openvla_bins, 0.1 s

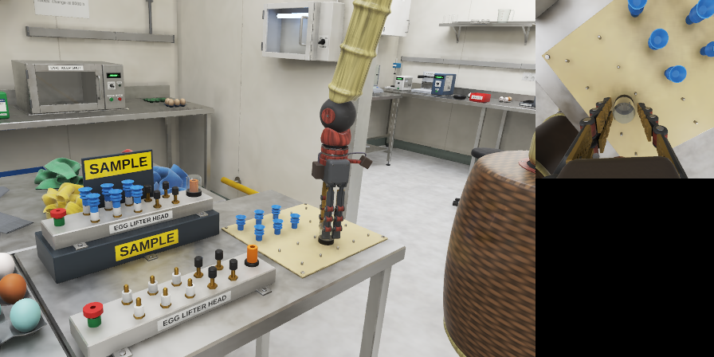R 148 118 1028, -4 95 30, -19 -31 93, 46. Base. Camera 1319, 5 -95 -31

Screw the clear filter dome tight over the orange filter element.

128 129 128 128 128 127 12 128 128 128
